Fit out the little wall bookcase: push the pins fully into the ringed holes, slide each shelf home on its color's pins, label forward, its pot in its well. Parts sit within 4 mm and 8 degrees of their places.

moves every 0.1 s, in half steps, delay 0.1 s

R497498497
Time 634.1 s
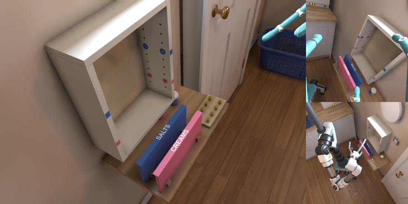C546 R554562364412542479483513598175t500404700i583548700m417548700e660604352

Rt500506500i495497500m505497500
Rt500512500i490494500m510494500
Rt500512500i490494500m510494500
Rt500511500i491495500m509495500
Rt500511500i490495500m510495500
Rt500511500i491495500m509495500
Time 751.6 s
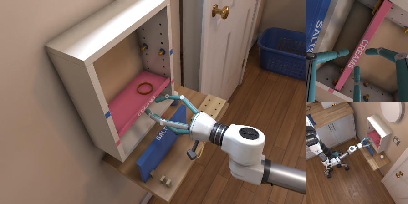C546 R487637372420512559492401509045t500471700i525514699m475514700e621633283

R517508480473500462500e556392650
R518506479466498452500e532374660
R517508480460498443500e507366660
R517514483456498439500
R513514484455498438500
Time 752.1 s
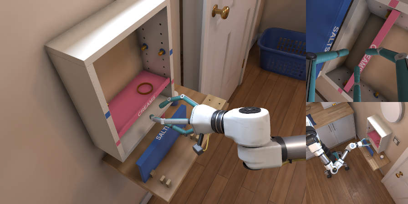C546 R490641369428546553464411529045t500471700i525514699m475514700e632611315

R506512489453498436500
R499512493453498436500
R492512497453498436500
R484512501455498438500
R479512501455498441500
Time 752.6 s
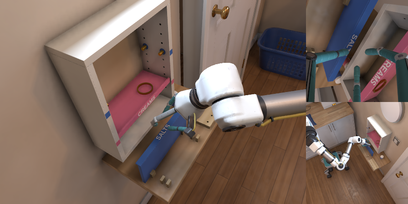C546 R493647367457585532432447551045t500471700i525514699m475514700e617596333

R477510503459498445500
R480510503462498450500
R483506503470498459500
R487504501476498467500
R492502500484500479500
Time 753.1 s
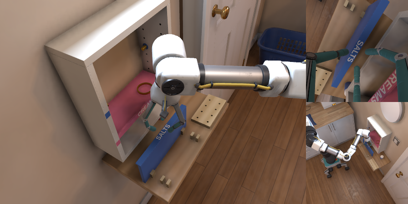C546 R491651367490599507420488559045t500471700i525514699m475514700e588590338

hold
hold
hold
hold
R500498497
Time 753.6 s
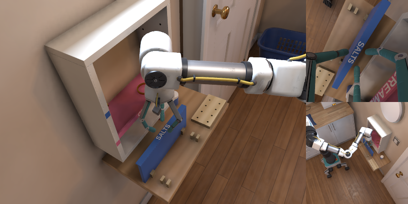C546 R491651367497600501419497559045t500471700i525514699m475514700e580588337

hold
hold
R501500499
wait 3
R500516497
R500536497
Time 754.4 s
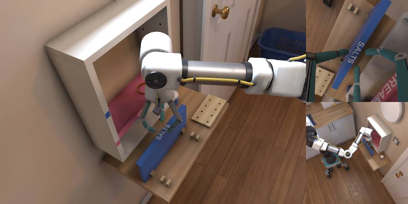C546 R491652367497600502419497559045t500471700i525514699m475514700e580588337

R500556497
R500564497503500500500
R499564499
R500564497
R499554499
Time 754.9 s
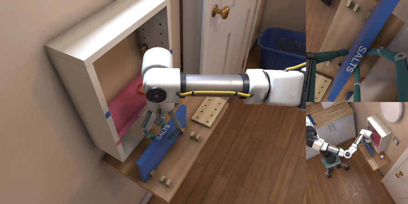C546 R491663367497600502419497559045t500471700i525514699m475514700e580592335

R499544499
R500528497
hold
hold
hold
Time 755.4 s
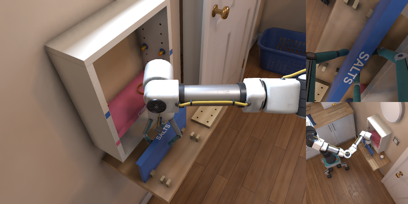C546 R491671367497600502419496559045t500471700i525514699m475514700e579595333

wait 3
R500494497
hold
hold
R501498499t500505500i496498500m505497500
hold
R501500499t500505500i496498500m505497500
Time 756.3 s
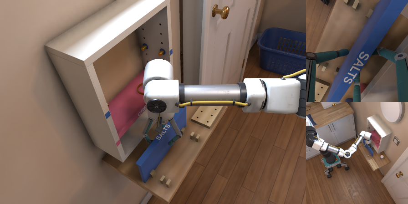C546 R490671367497600503419496559042t500473700i524514699m476514700e579595333

Rt500505500i496498500m505497500
Rt500505500i496498500m505497500
Rt500505500i496498500m505497500
Rt500505500i496497500m505497500
Rt500501500i496497500m505497500
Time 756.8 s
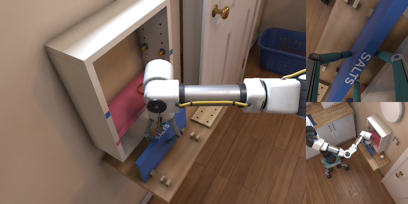C546 R491671367497600503419496559025t500481700i517510699m485509700e579595333

Rt500499500i496498500m505497500
Ri496498500m505497500
Ri496498500m505497500
Ri496498501m505497500
Ri496498500m505497499
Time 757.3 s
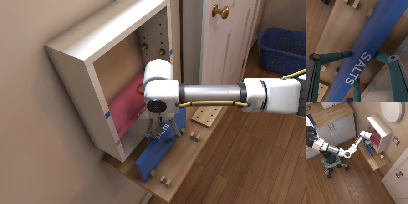C546 R491671367497600503419496559014t500481700i511506699m492505700e579595333

Ri496497500m505497500
Ri495497500
Ri495497500
Rt500507498i493496497m508495496
Rt500519493i479488488m523486487
Rt500530487i466480478m536479477
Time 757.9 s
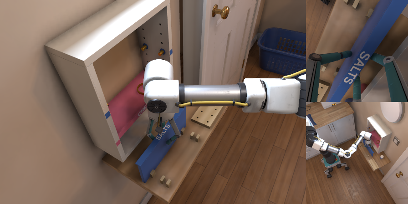C546 R491671367497600503419496559007t500481700i505503700m496502700e579595333

Rt500533486i462478475m540476473
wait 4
R500494497
hold
hold
R500472497e500486508
R501450496e506478514
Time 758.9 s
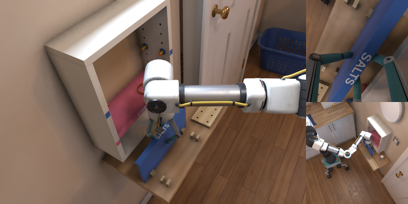C546 R491671367497600503419496559003t500484698i504503699m498502700e579595333

R503428494501500501500
R508418492504500507500
R521408482514500520500
R541400473525500534500
R557398460535500544500
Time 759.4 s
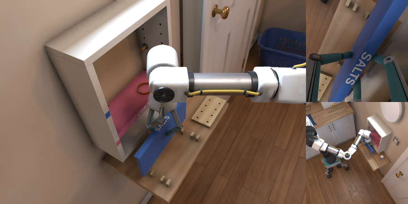C546 R492657367491599507420489559003t500484698i504503699m498502700e584592336

R564396456541502552500
R559398455541500555500
R551402458542500557500
R541408465542500557500m539476474
R533414470544500558500
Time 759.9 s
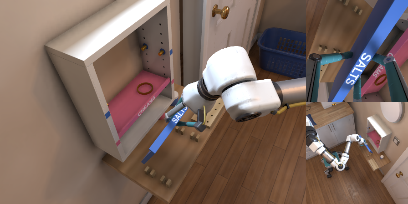C546 R501637361457584534433445550003t500484698i504502699m498502700e619590336

R523418477544500558500
R517422483545500557500e605490455
R510426487545500557500e585508449
R506428492547500558500e569530439
R503432494547500558500e552556425
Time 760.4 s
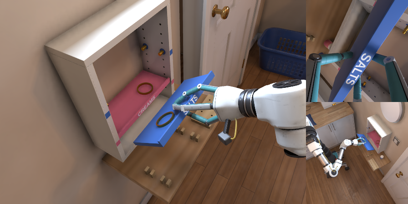C546 R504619360431547555463412528003t500484698i504502699m498502700e642589328

R500436497545500557500e537578412
R493446501542500551500e516594405
R487456507538500547500e494600407
R479472513531500537500e476592419
R475484517525500528500e465574439
